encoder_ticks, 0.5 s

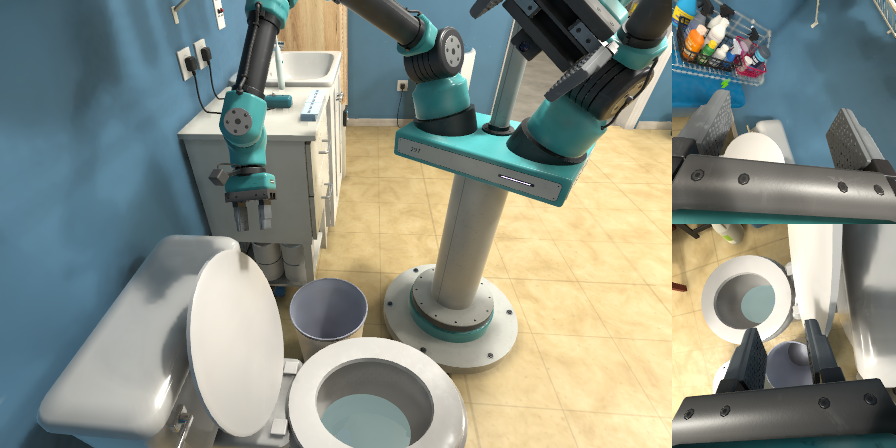R joints 6 49 93 34 17 107, 696 -241 408, 41 42 -81, 55 -82 -15, 40. L joints -18 16 114 33 -33 172, 652 189 799, 98 -7 -18, 5 -80 60, 94. Camera 1040 284 868, -60 -52 -61, -64 77 -2
2119,2603,3108,2439,2243,3270,40,1845,2227,3347,2428,1678,4002,94

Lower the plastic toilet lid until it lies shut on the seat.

2143,2680,2932,2384,2373,3336,40,1845,2227,3347,2429,1678,4001,94
